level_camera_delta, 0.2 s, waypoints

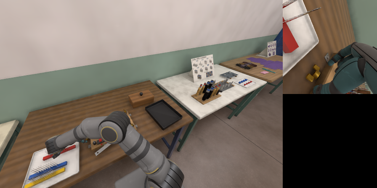R -360 617 330, 37 91 20, -48 0 88, 31, tips 12 9 105, 12 69 105, 5 37 63. Base. Head -26 38. Camera 652, 0 62 78, 100 0 0

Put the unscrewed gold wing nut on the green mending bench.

R499510499500500500499t500501500i500500500m500500500 B500500500
